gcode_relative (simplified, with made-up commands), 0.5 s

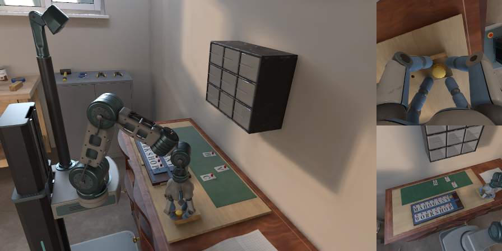R 359 -313 56, 0 0 -100, -46 89 0, 42, tips 0 -31 158, 31 0 157, 0 31 157, -30 0 157. Base. Camera 91 -989 775, 36 83 -43, 93 -37 4

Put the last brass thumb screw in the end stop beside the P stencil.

G91 G1 X0.0 Y0.0 Z0.0 A0.0 B0.0 C0.0 S29.2
M100 (thumb) 0.0 8.7 0.1
M100 (index) -5.6 0.0 0.0
M100 (middle) 0.0 -6.6 0.1
M100 (ring) 6.6 0.0 0.1
